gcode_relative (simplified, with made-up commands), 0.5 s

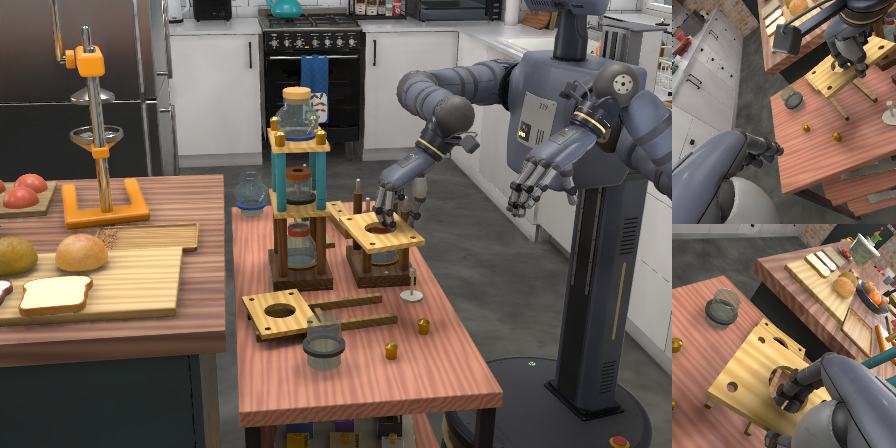R 545 226 173, 0 0 -100, 100 -2 0, 19, tips 15 29 124, 23 63 126, 6 64 125, -10 41 57, -22 41 52. L 367 410 256, 0 0 -100, -100 0 0, 96, tips 15 12 123, 21 -106 124, 4 -106 125, -13 -107 122, -28 -104 102. Base. Camera 1113 1462 699, -31 -88 -36, -94 33 0

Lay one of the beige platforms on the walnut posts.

T1 G91 G1 X-39.3 Y-76.7 Z56.7 A0.0 B-0.1 C-5.4 S5.0
T1 M100 (ring) 0.4 1.7 -0.7
T1 M100 (little) -0.6 1.7 -1.6
